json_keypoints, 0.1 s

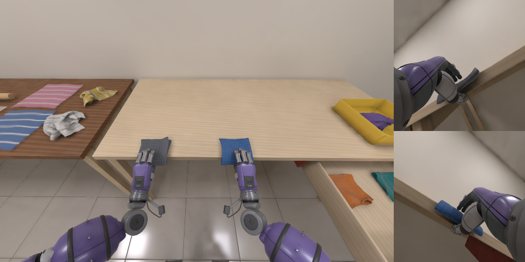R 459 -167 797, 91 1 -42, 42 0 91, 46, tips 15 17 124, 21 77 125, 4 79 125, -12 77 122. L 458 187 796, 91 0 -43, -43 -1 -91, 45, tips 15 -17 125, 21 -77 125, 4 -78 125, -12 -77 121. Base. Head 0 48. Camera 172 0 1291, 67 0 -74, 0 -100 0
{"right": {"points": [350.6, -167.3, 847.5, 445.4, -166.6, 766.9, 473.3, -166.6, 826.6], "thumb": [15.2, 17.3, 124.3], "index": [20.9, 77.4, 125.4], "middle": [4.4, 79.0, 125.0], "ring": [-12.5, 76.8, 121.8]}, "left": {"points": [349.8, 187.0, 847.2, 444.6, 186.8, 766.6, 472.3, 187.1, 825.7], "thumb": [15.1, -17.4, 124.6], "index": [21.1, -77.2, 125.3], "middle": [4.2, -78.3, 125.3], "ring": [-12.5, -77.0, 121.4]}, "base": [0.0, 0.0, 0.000], "head": [0.002, 0.837]}

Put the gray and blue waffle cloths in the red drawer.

{"right": {"points": [349.5, -167.3, 849.5, 446.1, -166.6, 772.9, 470.2, -166.6, 824.5], "thumb": [15.2, 21.0, 124.3], "index": [20.9, 73.1, 125.4], "middle": [4.4, 74.1, 125.0], "ring": [-12.5, 72.0, 121.8]}, "left": {"points": [348.9, 186.4, 849.0, 445.5, 186.3, 772.4, 469.6, 186.6, 823.7], "thumb": [15.2, -22.0, 124.6], "index": [21.1, -72.9, 125.3], "middle": [4.2, -73.7, 125.3], "ring": [-12.5, -72.2, 121.4]}}
